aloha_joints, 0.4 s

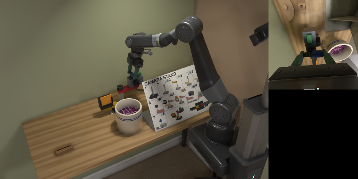R joints -31 37 69 15 67 113, 556 290 241, -1 27 -96, -100 -7 -1, 64. Torso joints 515. Base. Camera -786 801 1191, 75 -29 -60, -39 -92 -5
[-0.548, 0.643, 1.208, 0.255, 1.167, 1.964, 0.58, 0.515, 0.000, 0.000, 0.000]

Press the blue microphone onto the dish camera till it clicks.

[-0.547, 0.639, 1.201, 0.252, 1.184, 1.969, 0.49, 0.515, 0.000, 0.000, 0.000]
